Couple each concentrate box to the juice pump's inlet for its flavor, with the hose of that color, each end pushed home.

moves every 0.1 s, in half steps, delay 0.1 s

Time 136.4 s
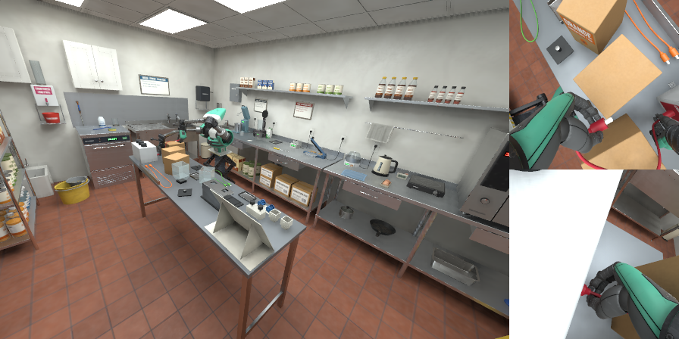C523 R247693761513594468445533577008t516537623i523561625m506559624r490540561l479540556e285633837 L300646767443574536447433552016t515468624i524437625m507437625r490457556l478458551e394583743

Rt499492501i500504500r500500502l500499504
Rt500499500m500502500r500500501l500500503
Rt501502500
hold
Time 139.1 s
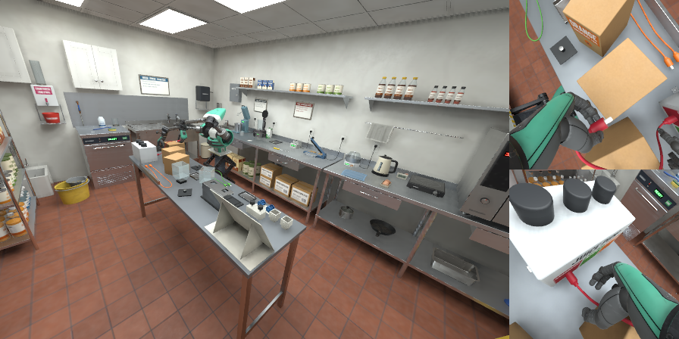C523 R250673766524594475412531535047t515516624i524578625m506578625r490540566l479539560e282626853 L303646765442575532443434549016t515468624i523437625m507437625r490457556l478458551e396582743

R493418487500474500500 L549504473498482498500e536492480
R499430494500466500500 L549504471498480496500e535500473
R502440498500462502500 L547504473498482496500e533500477
R504446500500462502500 L545504473496482496500e534494485
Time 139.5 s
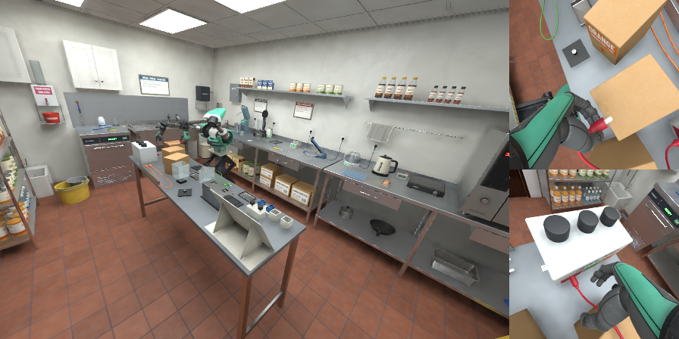C523 R249658764528594480407531517060t515510624i524584625m506584625r490540566l479539560e283620851 L312647759439576524436436542016t516468624i523437625m507438625r490457556l478458551e404580738

R504450500500464500500 L545504473496482496500
R504456500500468500500 L545504473498482496500t501472489i499515495
R504466498500476500500 L539502478498484496500
R504478498500484500500 L530502483498488498500
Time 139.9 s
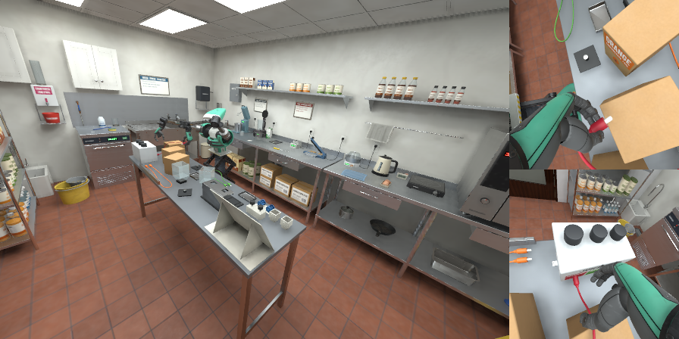C523 R250648764531594488405531494060t515510624i524584625m506584625r490540566l479539560e283617851 L321649753439578515430438535016t516468624i523437625m507438625r490457556l478458551e411579736

R502488500500492500500 L517502492
L506500497
hold
hold
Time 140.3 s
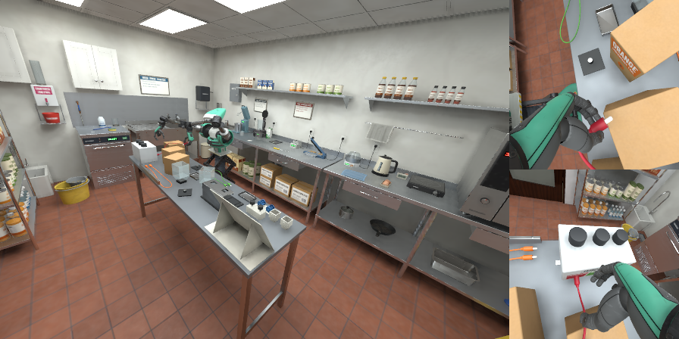C523 R250646764532594490406531489060t515510624i524584625m506584625r490540566l479539560e284616851 L324649751439578512428439532016t516468624i524437625m507438625r490457556l478458551e414579735

R502500500
hold
hold
L502498502
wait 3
L504500496500496500500
L509502493500490500500
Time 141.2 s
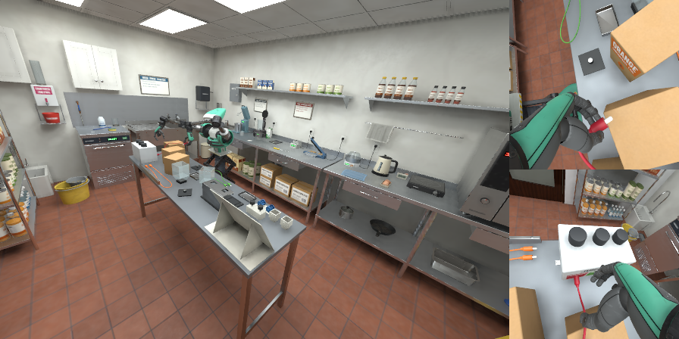C523 R250646764532594489405531489060t515510624i524584625m506584625r490540566l479539560e283616851 L324649751439578512428439532016t516468624i524437625m507438625r490457556l478458551e414579735

L513504489500484500500
L517506488500480500500
L520508484500478500500
L520508484500478500500
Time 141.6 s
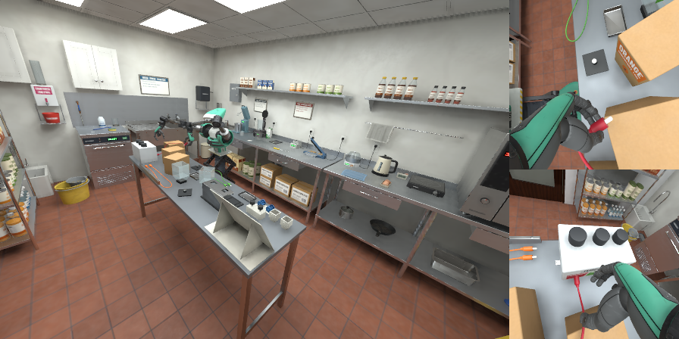C523 R250646764532594489405531489060t515510624i524584625m506584625r490540566l479539560e283616851 L327650749438578506425439525016t516468624i524437625m507438625r490457556l478458551e415578735

L520508486500478500500t500472489m499512495e509510487
Re502492502 L518506486500480500500e510510485
L513506487500484500500e507506491
L511504493498488500500
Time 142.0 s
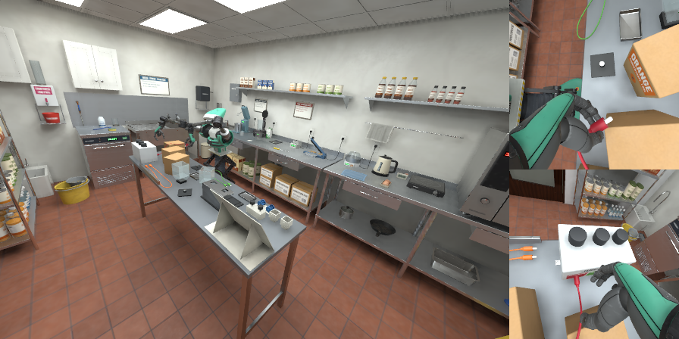C523 R250646764532594489406531489060t515510624i524584625m506584625r490540566l479539560e284616852 L330652745438578496422439513016t515468624i524437625m507437625r490457556l478458551e418579733

hold
L502498500500498500500
hold
hold
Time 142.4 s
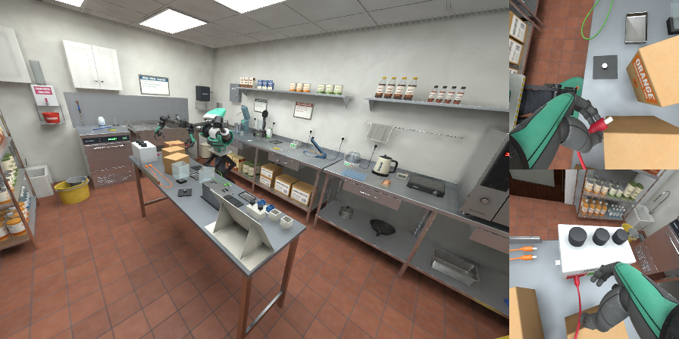C523 R250646764532594489405531489060t515510624i524584625m506584625r490540566l479539560e284615852 L332652744438578492421439509016t515468624i524437625m507437625r490457556l478458551e418579733

L504500498
L511500493
L517502490500498500500
L522502486
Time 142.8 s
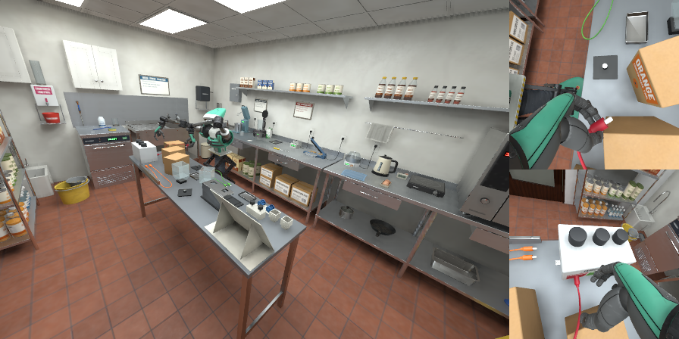C523 R250646764532594489405531489060t515510624i524584625m506584625r490540566l479539560e284615852 L332652744438578493421439508016t515468624i524437625m507437625r490457556l478458551e419579732

L524504484500498500500e522514482
L524502482500498500500e524518478
L524504482500498500500e524518480
L522502484e524510486
